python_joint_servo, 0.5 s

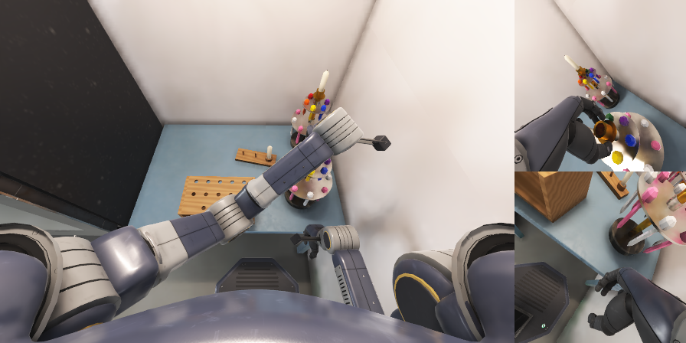R joints -4 -34 1 116 0 -69 4, 213 -191 63, -42 1 -91, 91 0 -42, 41, tips 15 19 124, 24 75 126, 7 74 125, -10 40 66, -22 39 60. L joints -45 48 -15 76 -13 -95 40, 450 -194 315, -1 -1 -100, -97 23 0, 40, tips 15 -19 124, 24 -74 125, 6 -75 125, -10 -40 65, -22 -40 58. Torso joints 700. Base. Head 0 59. Camera 100 -1 786, 52 0 -86, 0 -100 0
right.servo_j([-0.072, -0.594, 0.019, 2.018, 0.002, -1.212, 0.062])
right.gripper.move(0.041)
right.move_thumb(0.015, 0.019, 0.124)
right.move_index(0.024, 0.075, 0.126)
right.move_middle(0.007, 0.074, 0.125)
right.move_ring(-0.010, 0.040, 0.066)
right.move_little(-0.022, 0.039, 0.060)
left.servo_j([-0.778, 0.836, -0.261, 1.331, -0.229, -1.657, 0.698])
left.gripper.move(0.040)
left.move_thumb(0.015, -0.019, 0.124)
left.move_index(0.024, -0.074, 0.125)
left.move_middle(0.006, -0.075, 0.125)
left.move_ring(-0.010, -0.040, 0.065)
left.move_little(-0.022, -0.040, 0.058)
torso.move(0.700)
base.move(0.000, 0.000, 0.000)
head.move(0.000, 1.028)

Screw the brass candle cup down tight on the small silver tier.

right.servo_j([-0.072, -0.594, 0.017, 2.019, 0.000, -1.212, 0.064])
right.move_thumb(0.015, 0.018, 0.124)
right.move_ring(-0.010, 0.040, 0.065)
right.move_little(-0.021, 0.039, 0.059)
left.servo_j([-0.895, 0.953, -0.237, 1.111, -0.437, -1.829, 1.134])
left.gripper.move(0.041)
left.move_thumb(0.015, -0.020, 0.125)
left.move_index(0.024, -0.075, 0.125)
left.move_little(-0.022, -0.039, 0.059)
